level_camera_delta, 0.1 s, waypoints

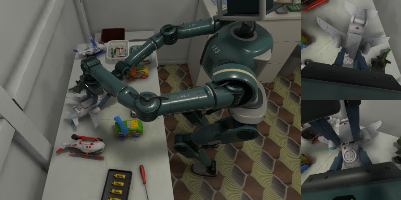R -263 820 633, -62 53 -57, -71 -8 70, 46. L -274 775 615, -18 98 -4, -72 -10 69, 33. Base. Camera 1614, 0 79 62, 100 0 0

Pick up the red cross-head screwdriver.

R500499501500500501491 L500500500499501500467 B500500500
